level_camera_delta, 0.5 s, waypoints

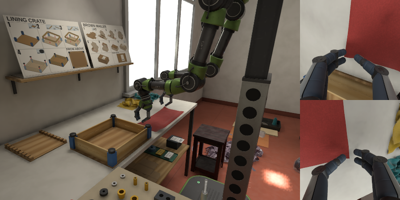R 128 506 1477, -27 95 16, -82 -32 48, 19, tips 0 -19 146, 12 17 147, -12 17 147. L -49 507 1152, -27 95 16, 82 31 -48, 19, tips 0 19 145, 12 -17 146, -12 -17 146. Base. Camera 553, 1 31 95, 100 -2 0

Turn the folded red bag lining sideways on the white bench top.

R493472505504500506499t500500500i500500500m500500500 L493473504504500506499t500500500i500500500m500499500 B500500500
